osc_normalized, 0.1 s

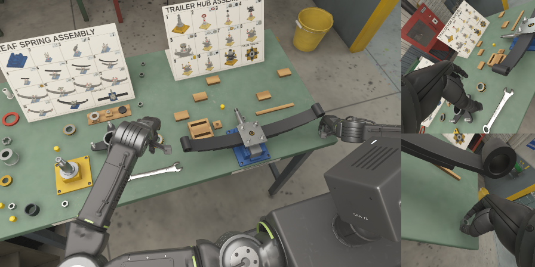R 414 -315 30, 0 1 -100, 95 -31 0, 6, tips 12 25 104, 13 50 106, 6 37 56, -8 35 50, -18 34 46. L 452 310 234, 0 0 -100, -90 43 0, 45, tips 13 0 104, 13 -79 106, 6 -37 62, -8 -34 55, -18 -33 50. Base. Camera 41 323 988, 45 -17 -88, -30 -95 3

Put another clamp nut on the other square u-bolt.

[0.000, 0.000, 0.000, 0.000, 0.000, 0.000, 1.00, 0.000, 0.000, 0.000, 0.000, 0.000, 0.000, 0.000, 0.000, 0.000, 0.000, 0.000, 0.000, 0.000, 0.000, 0.000, 0.000, 0.000, 0.000, 0.000, 0.000, 0.000, -0.11, 0.000, 0.000, 0.000, 0.000, 0.000, 0.000, 0.000, 0.000, 0.000, 0.000, 0.000, 0.000, 0.000, 0.000, 0.000, 0.000, 0.000, 0.000]
